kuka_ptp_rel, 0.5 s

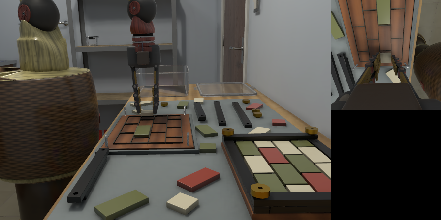R joints 42 5 37 116 0 22 66, 328 -267 63, 1 0 -100, -95 31 -1, 35. Torso joints 255. Camera 140 -1132 268, 26 93 -24, 96 -28 -3

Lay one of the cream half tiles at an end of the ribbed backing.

PTP_REL {A1 0.13, A2 1.00, A3 0.56, A4 -0.56, A5 0.01, A6 -1.00, A7 -0.15}
GRIP(21.9)
